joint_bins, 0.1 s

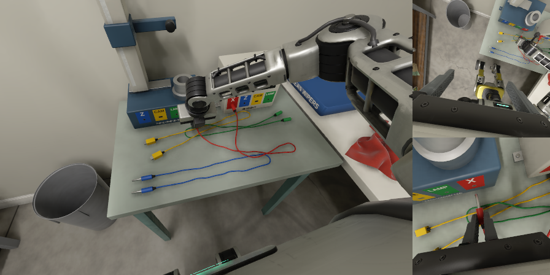R joints 86 27 -114 90 61 -59 81, 527 -119 54, 37 -3 -93, -8 -100 0, 12. L joints 166 19 -136 65 154 -115 30, 357 189 607, 0 0 -100, 0 -100 0, 110. Torso joints 429. Base. Head -18 52. Camera 111 -23 515, 59 -19 -79, -31 -95 0

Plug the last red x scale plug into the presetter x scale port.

127 127 129 124 130 129 125 0 128 128 128 128 128 128 128 255 128 128 128 128 128 128
